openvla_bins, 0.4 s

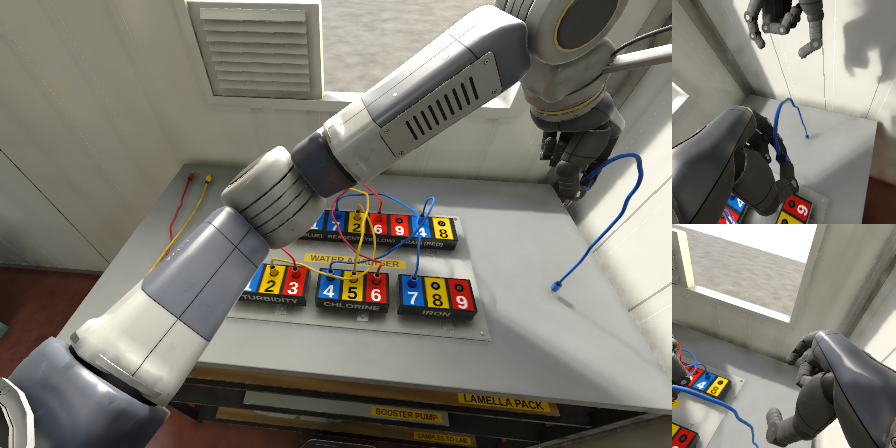R 453 -107 369, -42 44 79, 10 -85 52, 38, tips 14 10 114, 15 84 115, 6 43 74, -10 42 65, -21 39 59. L 301 -35 375, 17 85 49, -78 42 -47, 1, tips 19 -34 107, 18 -57 109, 6 -43 66, -10 -40 58, -21 -40 53. Base. Camera 1386, 0 -68 -73

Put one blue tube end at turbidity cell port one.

138 188 162 113 128 119 103 128 128 128 128 128 128 128 128 128 128 127 129 128 128 129 138 115 75 133 118 107 0 128 128 128 128 128 128 128 127 128 127 127 127 128 128 128 128 128 128
